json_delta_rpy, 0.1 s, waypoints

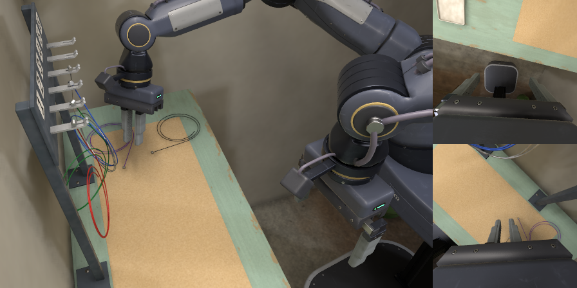R 612 -430 118, 24 21 -95, 65 -76 0, 17. L 445 -22 214, 0 0 -100, 0 -100 0, 110. Camera 728 180 671, -33 -64 -69, -89 46 0

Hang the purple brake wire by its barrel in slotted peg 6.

{"right": {"position": {"x": 1.5, "y": -16.9, "z": -40.9}, "rotation": {"roll": -4.3, "pitch": 4.4, "yaw": 7.4}}, "left": {"position": {"x": -0.2, "y": 0.2, "z": -0.2}}}
